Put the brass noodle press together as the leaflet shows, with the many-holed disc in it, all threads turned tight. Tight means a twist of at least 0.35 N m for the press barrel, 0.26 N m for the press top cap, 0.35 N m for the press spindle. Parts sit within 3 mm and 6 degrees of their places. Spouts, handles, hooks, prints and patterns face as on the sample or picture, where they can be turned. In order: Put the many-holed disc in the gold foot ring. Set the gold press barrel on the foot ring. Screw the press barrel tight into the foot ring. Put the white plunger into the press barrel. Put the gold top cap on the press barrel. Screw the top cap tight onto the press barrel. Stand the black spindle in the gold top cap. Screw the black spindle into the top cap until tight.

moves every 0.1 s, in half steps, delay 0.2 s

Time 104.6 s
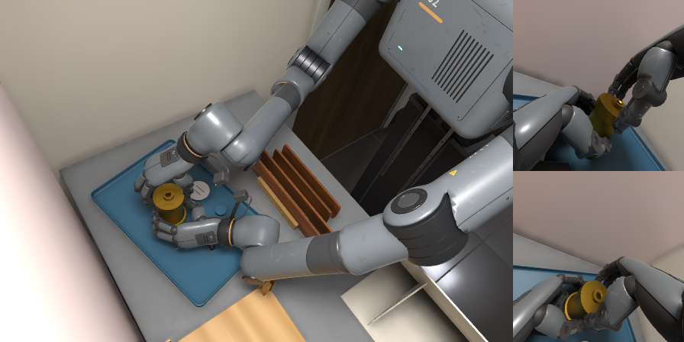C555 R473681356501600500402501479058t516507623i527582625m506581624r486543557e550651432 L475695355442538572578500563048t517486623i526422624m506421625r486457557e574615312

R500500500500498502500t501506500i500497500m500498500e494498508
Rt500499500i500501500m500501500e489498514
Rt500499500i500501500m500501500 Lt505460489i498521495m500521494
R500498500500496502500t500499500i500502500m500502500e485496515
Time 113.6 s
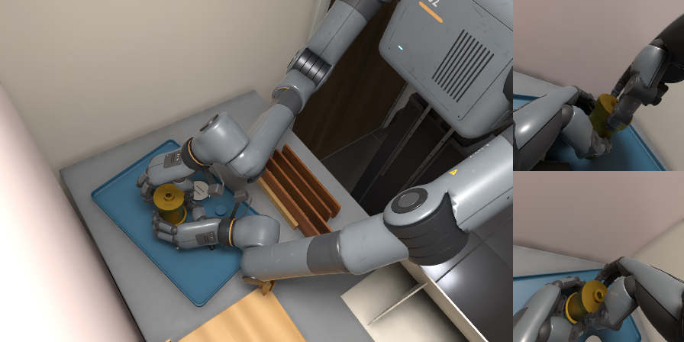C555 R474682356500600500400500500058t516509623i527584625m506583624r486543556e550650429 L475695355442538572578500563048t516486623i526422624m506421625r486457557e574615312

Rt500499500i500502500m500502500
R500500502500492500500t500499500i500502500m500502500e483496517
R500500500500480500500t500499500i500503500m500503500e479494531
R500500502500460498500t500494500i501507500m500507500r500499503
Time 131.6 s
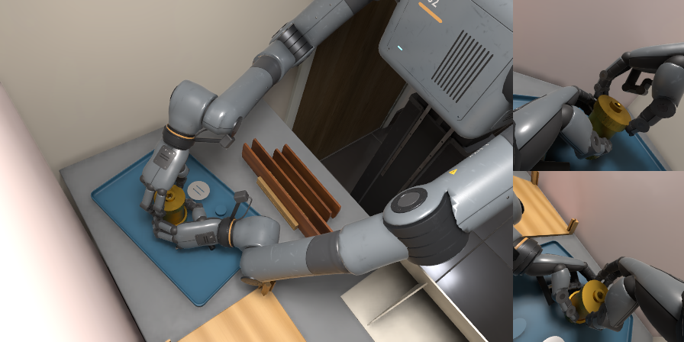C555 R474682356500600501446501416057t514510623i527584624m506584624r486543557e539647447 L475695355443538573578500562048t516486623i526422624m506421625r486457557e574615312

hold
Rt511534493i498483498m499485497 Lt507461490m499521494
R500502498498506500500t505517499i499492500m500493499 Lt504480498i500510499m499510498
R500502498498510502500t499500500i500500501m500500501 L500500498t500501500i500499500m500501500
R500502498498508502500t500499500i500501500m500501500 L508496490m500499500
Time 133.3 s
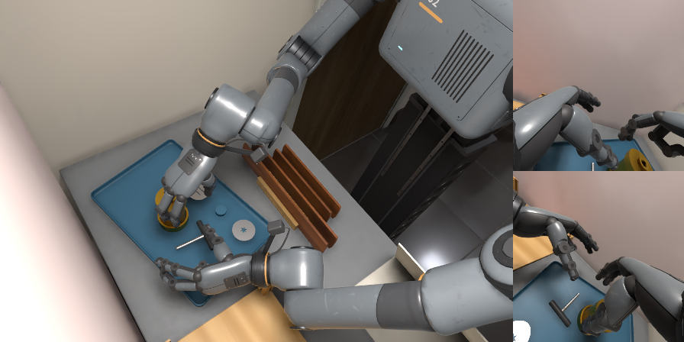C555 R488672345500600499428499430076t517500623i528593625m506593625r487541566e545649440 L488671321432538564568500573091t516507624i528400625m506400625r487460566e589592287

R525556481500522500500e498500498 L511480468e527488485
R519562487500520500500e506502494 L505492486500498500500e516500491
R514562491500518500500e506502494
R512546492500514500500e498498498
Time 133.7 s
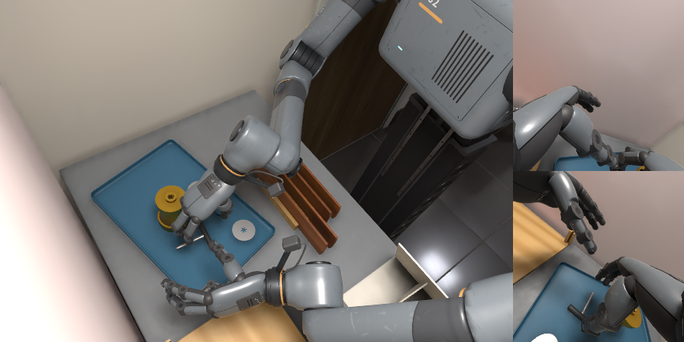C555 R496684339500600500416500445075t517501623i528592625m506593625r487541566e546650437 L492665311430538561565500576089t517506624i528400625m506400625r487460567e597586282

R506528496500510500500e492496500
R502512500
R500504500
hold
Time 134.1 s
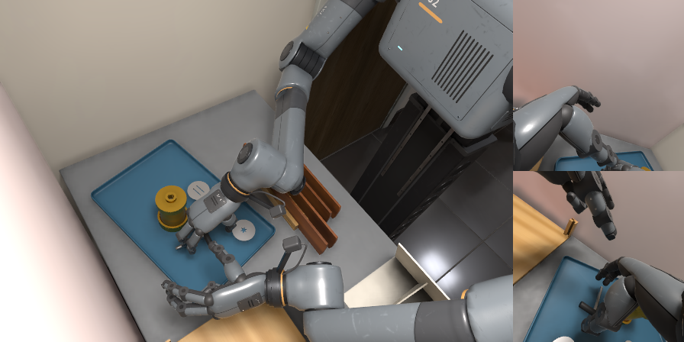C555 R497691338500600500412500452075t517501623i528592625m506593625r487541566e546650436 L492665311430538561565500576089t517506624i528400625m506400625r487460567e597586282

hold
R500504502t500504500i500498500m500497500
R500510504t500509500i499493500m500492500
R500516506t500513500i499489500m500488500
R500518506t500512500i499489500m500488500
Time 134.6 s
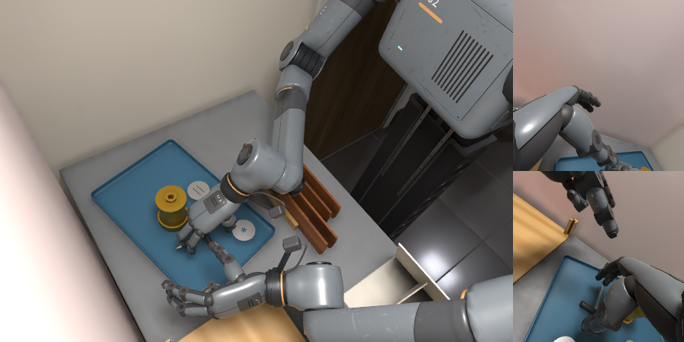C555 R497692338500600500412500452068t517505623i527590625m506589625r487541566e546650437 L492665311430538561565500576089t517506624i528400625m506400625r487460567e597586282

R500522504t500511500i499489500m500488500
R498522504t500510500i499488500m500487500
R500522502t500509500i499488500m500492500
R500522502t500508500i499494499m500494499
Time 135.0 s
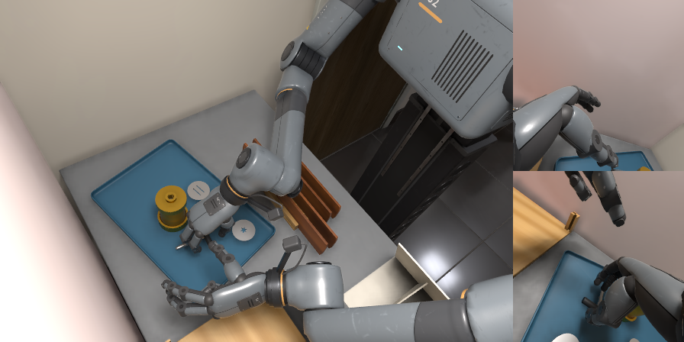C555 R497696339500600500412500452042t517518623i526577625m506575625r487541566e546650437 L492665311430538561565500576089t517506624i528400625m506400625r487460567e597586282

R500522502t500502500i500496499
R500520500t500502500i500498500m500498500
R500514500t501505498i500496499m500496499r500500499
R500508500500498500500t500501500i500499500m500499500r500499500
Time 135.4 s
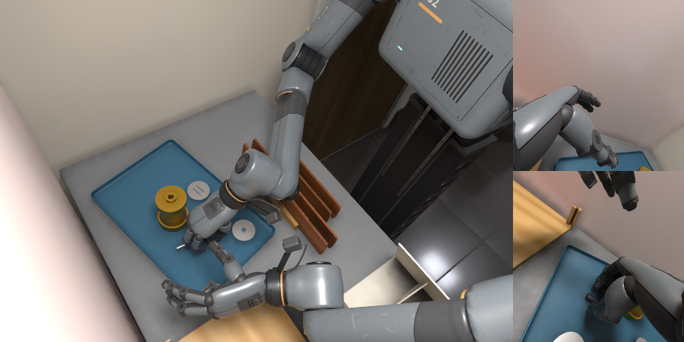C555 R497701339500600500412500452025t517525624i525567624m506567624r487541566e547651437 L492665311430538561565500576089t517506624i528400625m506400625r487460567e597586282

R502504500t500507499i500497500m500497499
Rt501515496i499493498m500493497r500500497
Rt501513496i500494498m500494498r500500497
Rt500493502i500504501m500504502r500500501
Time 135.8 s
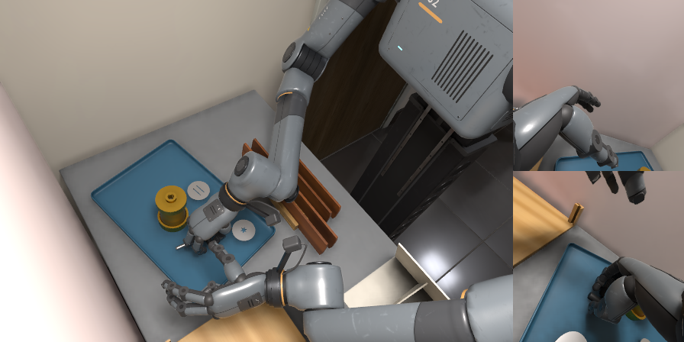C555 R497703339500600500413500451012t517534622i525562624m506563623r487540565e548651437 L492665311430538561565500576089t517506624i528400625m506400625r487460567e597586282

Rt499487503i501508502m500508503r500500503
Rt499485503i501510502m500510502
Rt500490501i501508501m500505500
R498502500500498500500t500494500i501506500m500501499
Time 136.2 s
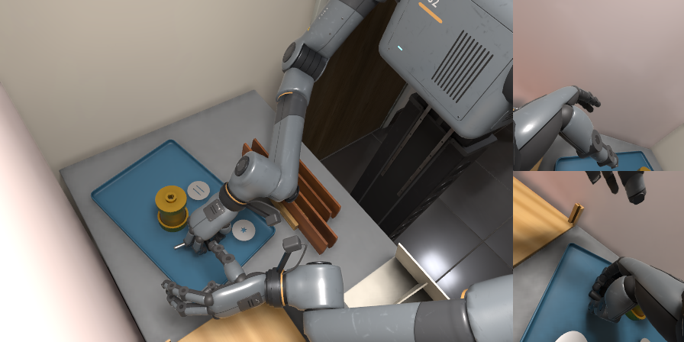C555 R497703339500600500413500451023t517528623i525567625m506567625r487540566e548651437 L492665311430538561565500576089t517506624i528400625m506400625r487460567e597586282

Rm500499500
R500490500500500500500i500502500
R500476502500502500500t500502500
R500460500t501512498i500494499m500496499r500500498
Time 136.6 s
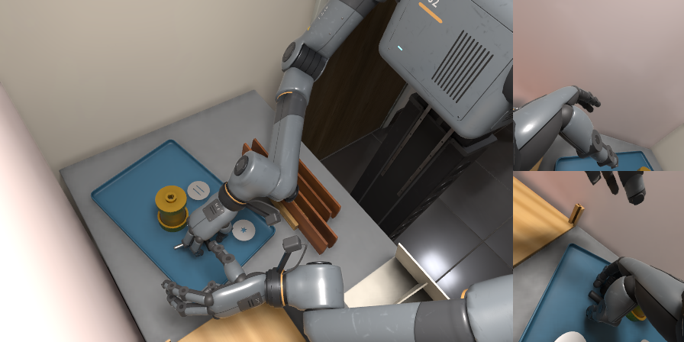C555 R497702339500600500413500450035t517520624i526574625m506570625r487540567e547651438 L492665311430538561565500576089t517506624i528400625m506400625r487460567e597586282

R500452500t502521495i499489498m500492497r500500497
R500460500t500501500i500499500m500500499r500500501
R500476500t499493502i500502501m500504501r500500502
R500488500
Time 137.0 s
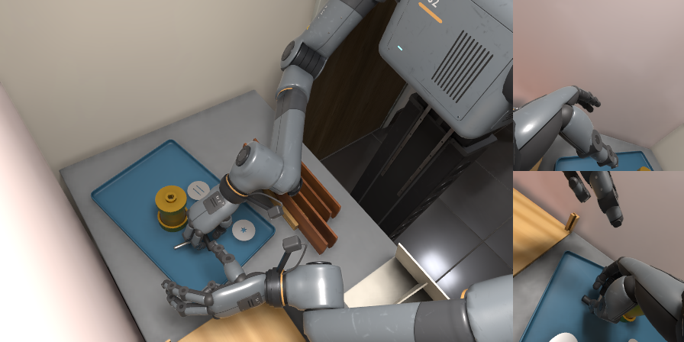C555 R497694339500600499413500451014t518535621i525566624m506564623r487540565e547650438 L492665311430538561565500576089t517506624i528400625m506400625r487460567e597586282

hold
Rt500498500
hold
R500502500
R498512500500502500500
R496524498500504500500e498498496
